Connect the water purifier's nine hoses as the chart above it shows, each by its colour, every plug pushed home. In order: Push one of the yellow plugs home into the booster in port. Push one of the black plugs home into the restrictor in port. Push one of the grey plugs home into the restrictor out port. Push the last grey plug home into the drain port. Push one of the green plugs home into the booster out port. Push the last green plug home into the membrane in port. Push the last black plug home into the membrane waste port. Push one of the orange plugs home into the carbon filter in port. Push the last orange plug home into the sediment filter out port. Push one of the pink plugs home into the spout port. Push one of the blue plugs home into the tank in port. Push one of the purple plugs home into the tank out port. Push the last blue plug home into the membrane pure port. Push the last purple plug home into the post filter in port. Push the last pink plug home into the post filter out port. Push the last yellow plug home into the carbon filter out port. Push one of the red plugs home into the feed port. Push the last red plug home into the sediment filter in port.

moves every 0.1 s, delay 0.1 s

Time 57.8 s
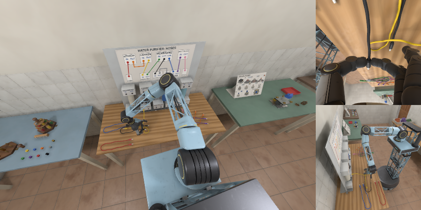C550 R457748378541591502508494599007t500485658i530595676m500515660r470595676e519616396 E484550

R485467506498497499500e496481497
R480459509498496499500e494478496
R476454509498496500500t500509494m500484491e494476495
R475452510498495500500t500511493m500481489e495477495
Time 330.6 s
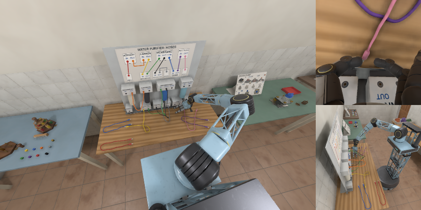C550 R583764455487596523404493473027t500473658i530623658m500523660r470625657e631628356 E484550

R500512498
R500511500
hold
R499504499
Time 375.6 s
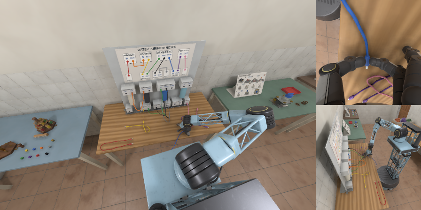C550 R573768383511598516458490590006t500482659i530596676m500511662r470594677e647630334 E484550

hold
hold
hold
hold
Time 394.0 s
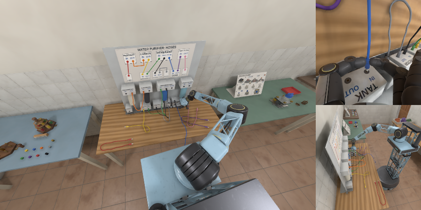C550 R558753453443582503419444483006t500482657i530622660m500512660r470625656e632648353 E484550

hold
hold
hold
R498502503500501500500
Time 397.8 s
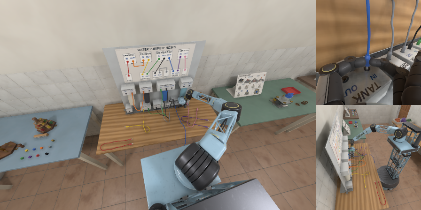C550 R555756460444582504418444487006t500482658i530624658m500511660r470626656e626650359 E484550

R501498504500500500500
R501498505
R501498506
R501498507
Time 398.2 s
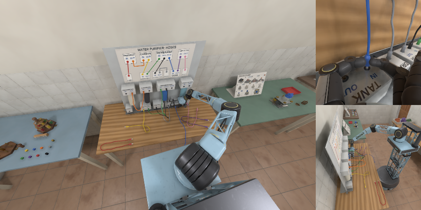C550 R555756461444582503418444487006t500482658i530624657m500511660r470626656e625650359 E484550

hold
hold
hold
hold
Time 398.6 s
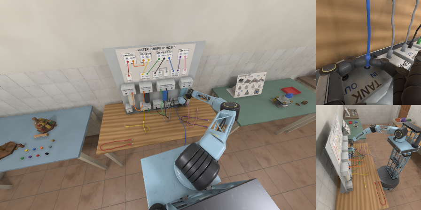C550 R555756462444582503418444487006t500482658i530624657m500511660r470626656e625650360 E484550

hold
hold
R501498505
R500498507
R500498508
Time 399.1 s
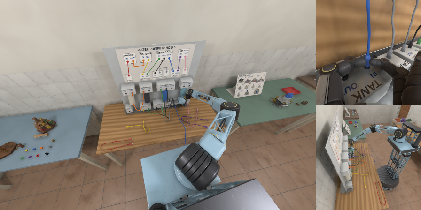C550 R555756462444582503418444487006t500482658i530624657m500511660r470626656e625650360 E484550

R500498509
hold
hold
R501498504t500513492i500503497m500478485
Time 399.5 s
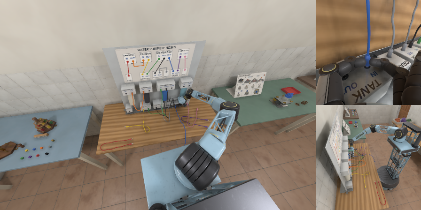C550 R554756463444582503418444487006t500482658i530624657m500512660r470626656e624650361 E484550

R502499500t500505498i500501499m500492496
R502500494500498500500t500499500i500501500m500499500
R501502488500496500500m500501500
R500504483500495500500t500499500i500501499
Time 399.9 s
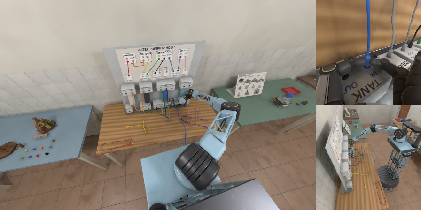C550 R555756461444582503418444486007t500482658i530624658m500512661r470626656e625650359 E484550

R499505483501495500500t500499500i500500501m500501500e508505490
R499503490t500497500i500501500m500503500e505505494
Rt500494500m500508500
Rt500496500r500499501
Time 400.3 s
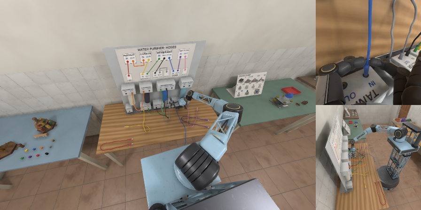C550 R555757455443582501419445481009t500480658i530624657m500513661r470626656e628651356 E484550

Rt500499500
Rm500502499
hold
R500500500
Rt500504500m500496500
Rt500506500m500495500
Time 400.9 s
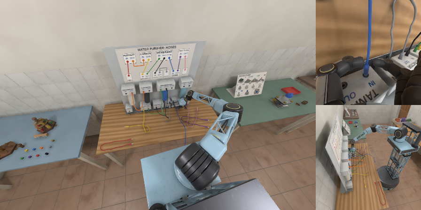C550 R555757455443583501419445481019t500478658i530624657m500520660r470625657e628651356 E484550

hold
Rt500504500m500495500
Rt500503500m500495500
Rt500503500m500495500
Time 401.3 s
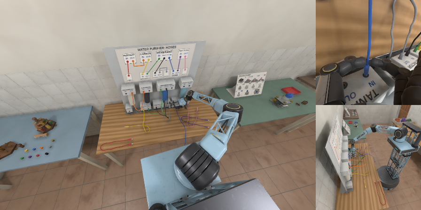C550 R555757455443583501419445481009t500483658i530624657m500515660r470625657e628651356 E484550

Rt500504500m500495500
Rt500504499m500495500
Rt500505499m500495500
Rt500501499m500494499
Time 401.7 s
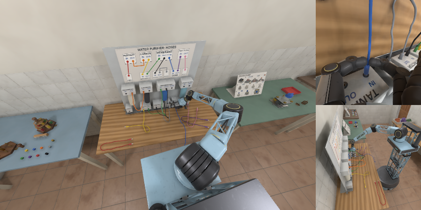C550 R555757455443583501419445481002t500485659i530624657m500511661r470625657e628651356 E484550

Rt500505496i500498502m500492495r500498502
Rt500510494i500493506m500486491r500493506
Rm500486491r500493506
Ri500492506r500492506
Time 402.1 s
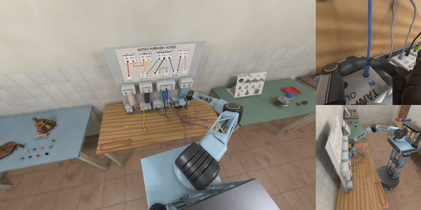C550 R555757455443583501419445481000t500486658i530621660m500509660r470621660e628651356 E484550

Ri500492506r500492506
Ri500492506r500492506
R500500502i500492505r500492505
R499500505i500492505r500492505
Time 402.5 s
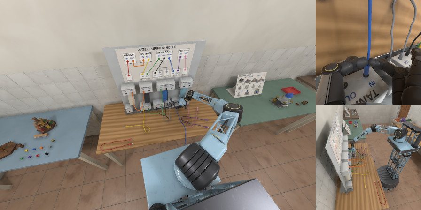C550 R555757455443582501419445481000t500487658i530612667m500508660r470612667e628651356 E484550

R498500509t500509494i500492505m500485491r500492505
R497499511t500511493i500492505m500483489r500492505
R496499514t500513492i500492505m500480487r500492505
R496499516t500514491i500494503m500478485r500494503
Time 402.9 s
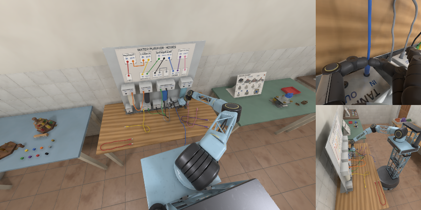C550 R555757457443582500419445481000t500487658i530602673m500508659r470602673e626651358 E484550

R497499516t500516490m500476483
Rt500517489m500474481
R496499512i500498501m500474482r500498501
Ri500498501r500497501
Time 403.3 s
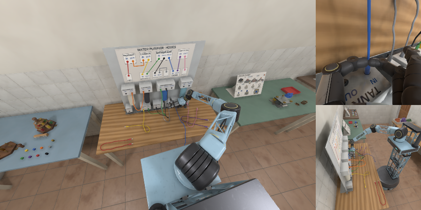C550 R555757459443582501419445481000t500488657i530597675m500508659r470598675e625652360 E484550

R497499512
hold
hold
hold
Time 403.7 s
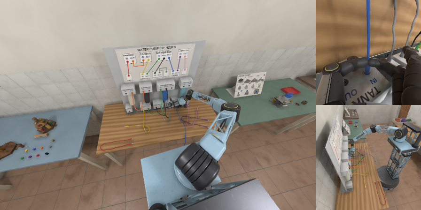C550 R555757459443582501419445481000t500488657i530596676m500507658r470595676e625651360 E484550

hold
hold
R496499509t500514491i500501499m500477485r500501499
R497499505t500505496i500512493m500490493r500509495
R498500502t500493500i500523486m500508500r500521488
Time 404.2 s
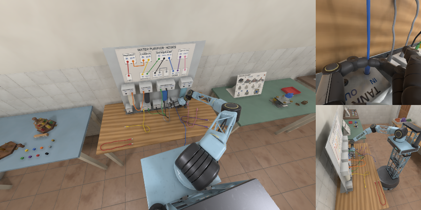C550 R555757458443582501419445481000t500488657i530596676m500507658r470596676e626651359 E484550

R499498498t500487501i500522486m500515502r500522487
R506491493t500487502i500516489m500517503r500517489
R515484486500501499500t500488502i500510492r500512490
R527479477501506494500t500496501m500504501e528470475
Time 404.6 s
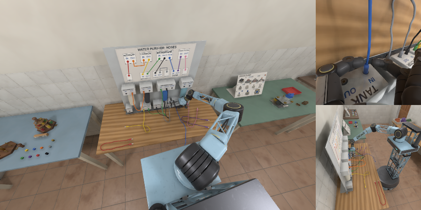C550 R557755455444583501419445481021t500477658i530621661m500521660r470619662e628649356 E484550

R535478470502511489500e535464464
R537483468503514487500t500502500r500502498e534464460
R536489470503516487500i500501499e526464466
R535493475504517488500
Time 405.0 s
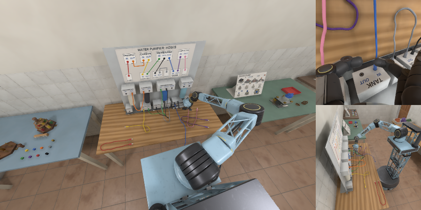C550 R572747443459590514409460495025t500475658i530624658m500523660r470624657e641635343 E484550

R537499479505517490500e511458481
R540504481506517492500i500502498e509465481
R539505484507517495500e508472481
R535504487506517497500e508482482
